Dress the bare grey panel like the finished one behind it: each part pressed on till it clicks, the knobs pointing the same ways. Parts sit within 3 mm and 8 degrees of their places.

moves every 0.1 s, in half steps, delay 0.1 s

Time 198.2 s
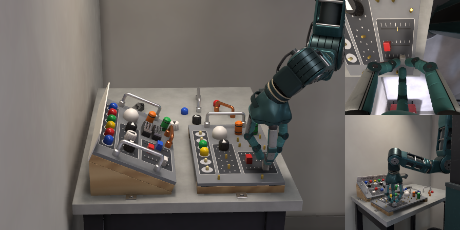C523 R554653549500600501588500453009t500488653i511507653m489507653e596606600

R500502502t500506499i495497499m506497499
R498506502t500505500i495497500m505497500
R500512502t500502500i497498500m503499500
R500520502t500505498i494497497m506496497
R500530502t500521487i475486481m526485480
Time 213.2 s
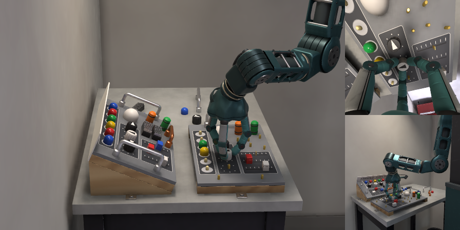C523 R531654564500600500566500425022t500482651i517510652m483510652e589605596

R454474556500532500500t500494501i505503500m495503500
R445480564500536500500t500494502m494503501
R446480566500538500500t500495501i505503501
R446478566502538500500t500497501
R444478568502538500500t500498500m498501500
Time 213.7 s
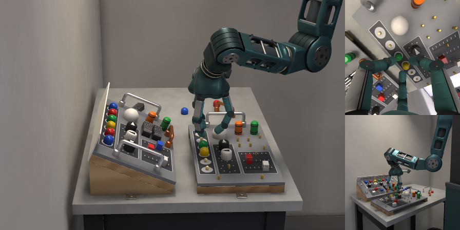C523 R518647579500600499540499408034t500475652i522513652m478513652e580603595

R441478571502538500500
R439476573500538500500t500499500
R436474576500538500500
R432476579502536502500
R431478583502536502500
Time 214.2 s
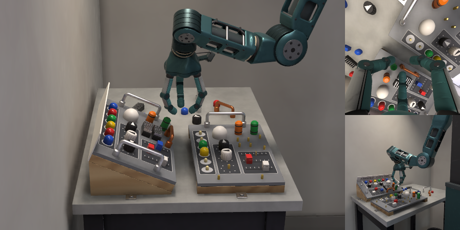C523 R501640600500600499505499400037t500473652i523513652m477514652e562598597

R431480583502536500500
R431486583500534500500
R432494581500532502500
R444504568502526502500
R460512547502516500500
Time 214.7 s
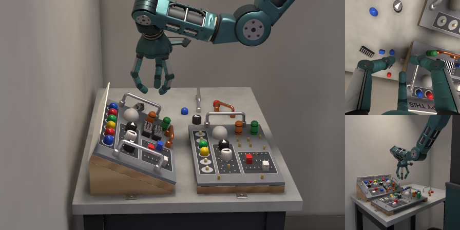C523 R483637622500600499473499404037t500473652i523513652m476514652e542586605

R480512522500508500500
R495508505
hold
hold
R500500500
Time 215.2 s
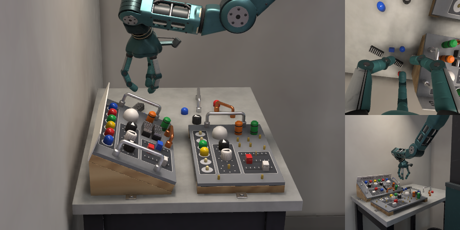C523 R479639627501600499468500405037t500473652i523513652m476514652e539583607

hold
hold
R500510500e502510500
R500524500e502524500
R500540500e502538500
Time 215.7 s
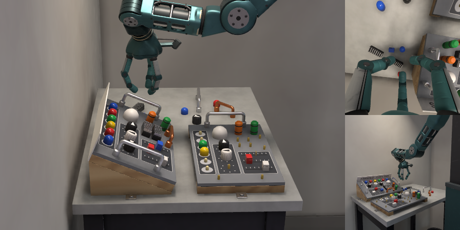C523 R479642627500600500468500405037t500473652i523513652m476514652e539585607

R500550500e502544500
R500554500e502544500
R500546500e500542500
R500540500e500542500
R500536500e500544500
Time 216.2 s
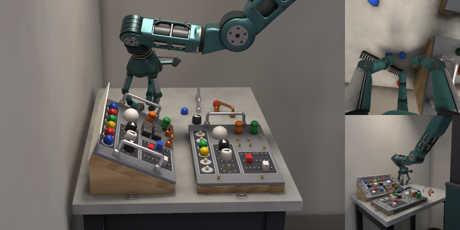C523 R479654627500600500468500405037t500473652i523513652m476514652e539594607

R500528500e500542500
hold
hold
R500500500
hold
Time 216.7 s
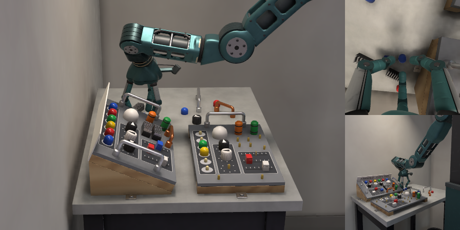C523 R479659627500600500468500405037t500473652i523513652m476514652e539602607

hold
R500514500t500502500i499499500m502499500
R500528502t500504500i497498500m504498500
R500528502t500504500
R500522500t500504500i497498500m504498500
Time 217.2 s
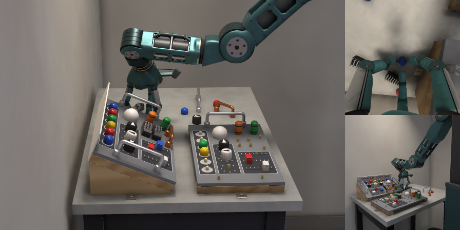C523 R479663627501600500468500405032t500476652i521512652m479512652e539602607

R500512500t500504500i497498500m504498500
Rt500504500i497498500m504498500
Rt500504500i497498500m504498500
Rt500504500i497498500m504498500
Rt500504500i497498500m504498500
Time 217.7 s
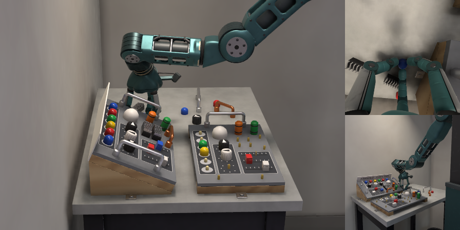C523 R479665627500600500468500405019t500483652i517510652m484509652e539602607

Rt500502500i497498500m502499500
Rt500503498i496498498m504498497
Rt500508496i490494495m510494494
Rt500512494i485491491m516491491
Rt500512494
